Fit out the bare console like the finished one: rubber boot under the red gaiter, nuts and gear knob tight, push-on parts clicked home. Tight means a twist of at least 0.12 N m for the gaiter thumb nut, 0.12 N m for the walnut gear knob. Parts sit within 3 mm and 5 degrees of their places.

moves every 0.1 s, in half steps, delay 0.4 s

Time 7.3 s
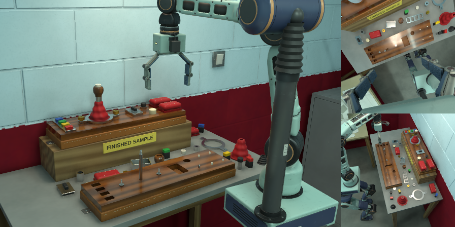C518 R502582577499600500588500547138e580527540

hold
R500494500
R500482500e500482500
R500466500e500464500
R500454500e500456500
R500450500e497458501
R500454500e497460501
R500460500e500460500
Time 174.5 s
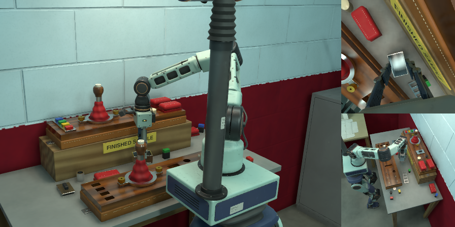C518 R478663623500600501476499597049e558559612

R574494449498584499500e544444438
R574500449498580499500e538444433
R572502450500572500500e532448431
R563506457500556500500
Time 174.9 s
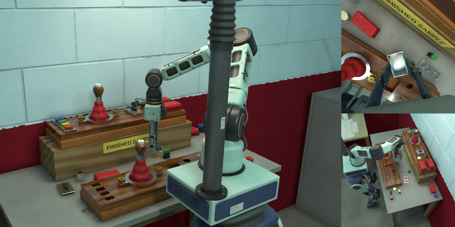C518 R491654614500600501517499598049e569546602

R549510467498536499500
R528514483498518499500
R510516495
R500510500
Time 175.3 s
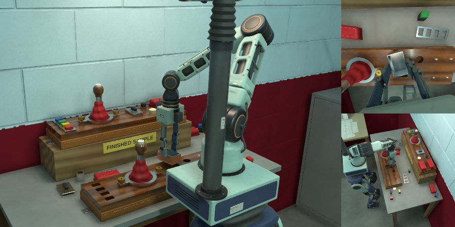C518 R507654603500600501570499571049e577534587

hold
hold
hold
hold
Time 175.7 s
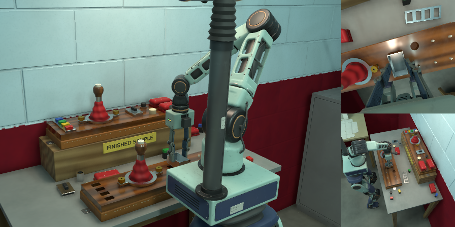C518 R514657598500600501581499558049e579530582

R501504498
R503508497
R501512496
R501516498
R500512500
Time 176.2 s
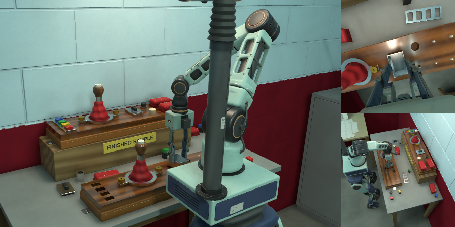C518 R514657598500600501581499559049e579531582

hold
hold
R500512500
R500526500
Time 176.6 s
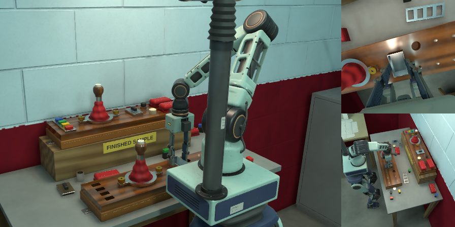C518 R514660598500600501581499559049e578531584

R500526500e492516521
R500518500
R501508498
hold
